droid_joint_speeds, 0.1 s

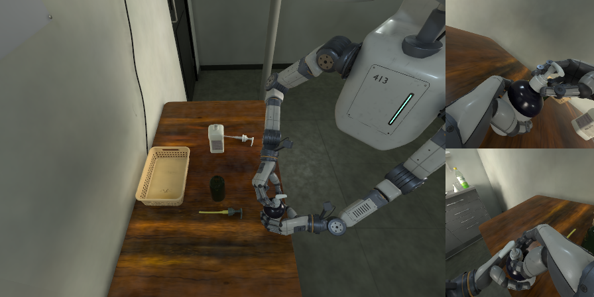R joints -9 45 -28 114 30 -24 66, 391 -89 886, 14 74 -66, 99 -17 1, 21, tips 15 28 124, 24 64 125, 6 64 125, -10 43 56, -22 42 51. L joints 2 -2 -18 60 107 -39 -43, 391 -97 810, -5 -96 -27, -100 7 -4, 57, tips 15 -9 124, 21 -81 125, 4 -81 125, -12 -83 121, -27 -83 109. Torso joints 650. Camera 747 58 1592, -43 -48 -76, -72 69 -3

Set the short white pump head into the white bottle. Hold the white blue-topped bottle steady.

[-0.71, -1.44, 0.63, 0.36, -1.55, -0.60, 0.32, 0.93, 0.000, 0.000, 0.000, 0.000, 0.000, 0.000, 0.000, 0.000, 0.000, 0.000, 0.000, 0.000, 0.000, 0.000, 0.000, 0.01, 0.00, 0.00, -0.01, 0.00, 0.00, 0.00, 0.59, 0.000, 0.000, 0.000, 0.000, 0.000, 0.000, 0.000, 0.000, 0.000, 0.000, 0.000, 0.000, 0.000, 0.000, 0.000, 0.001]
